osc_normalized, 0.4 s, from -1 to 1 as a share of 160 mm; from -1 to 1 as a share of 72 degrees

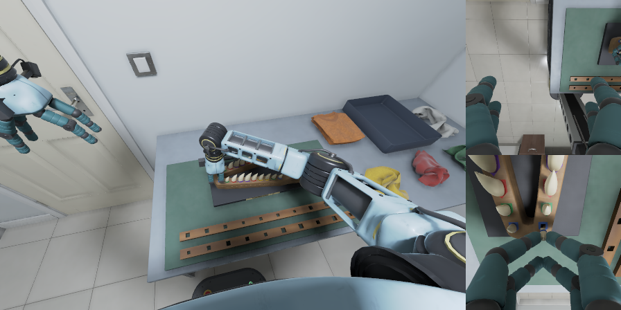R 485 -19 120, 0 7 -100, -100 -1 0, 3, tips 19 -9 131, 19 10 131, -19 5 130, -19 -6 130. L 469 302 430, 0 0 -100, 0 -100 0, 112, tips 19 66 131, 19 -66 131, -19 -66 131, -19 66 131. Base. Head -12 52. Camera 128 -14 711, 60 -13 -79, -21 -98 0

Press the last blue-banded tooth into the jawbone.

[0.004, -0.011, -0.004, 0.001, 0.007, -0.021, 1.00, 0.000, 0.000, 0.000, 0.000, 0.000, 0.000, 0.000, 0.000, 0.000, 0.000, 0.000, 0.000, 0.000, 0.000, 0.000, 0.000, 0.000, 0.000, -1.00, 0.000, 0.000, 0.000, 0.000, 0.000, 0.000, 0.000, 0.000, 0.000, 0.000, 0.000, 0.000, 0.000, 0.000, 0.000, 0.000, 0.000]
